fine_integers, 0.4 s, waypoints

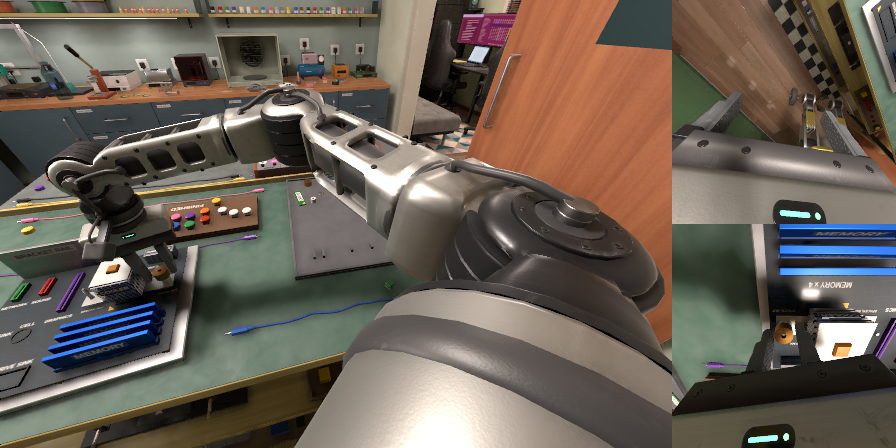R 536 -125 72, 0 0 -100, 40 92 0, 31. L 380 384 317, 0 0 -100, 0 -100 0, 110. Base. Head -55 40. Camera 89 -70 439, 44 -63 -64, -82 -57 0
53611,-12471,7210,-6367,-30759,-11,3075,38035,38436,31722,31406,24,5,11000,0,0,0,-9585,6968

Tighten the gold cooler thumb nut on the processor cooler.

53570,-12485,7181,2096,-31349,-28,1575,38046,38453,31698,31408,23,5,11000,4,2,0,-9581,6968
